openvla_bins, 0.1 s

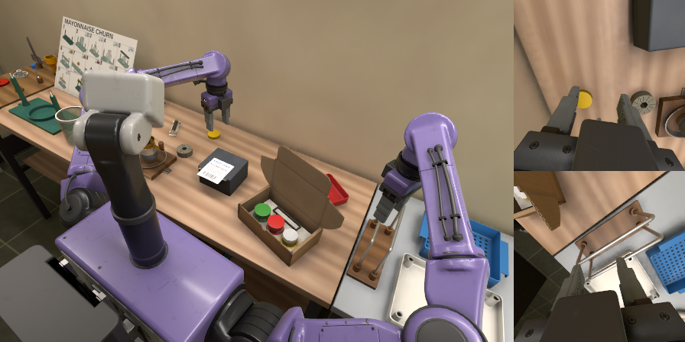R 300 88 689, -6 72 69, 81 -36 46, 49. L -136 -166 1057, -6 73 68, -74 42 -53, 57. Base. Camera 721, 6 -72 -69

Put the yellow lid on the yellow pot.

128 128 128 128 128 128 133 123 125 143 128 128 128 155 128 128 128
